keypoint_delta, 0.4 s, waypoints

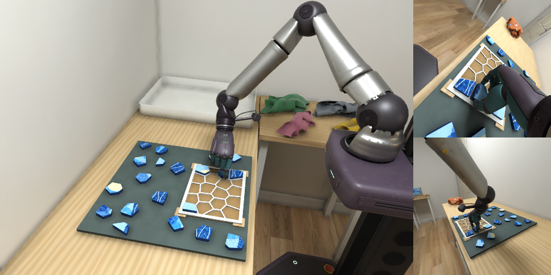R 98 619 785, 0 100 0, -8 0 -100, 27, tips 15 17 124, 15 74 125, 7 44 68, -10 41 60, -21 40 55. Base. Camera 659, 3 53 85, 100 -5 0

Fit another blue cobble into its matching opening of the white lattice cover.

R500506500499499485501499515t500505500i501496499m500500500r500500500l500500500 B500500500
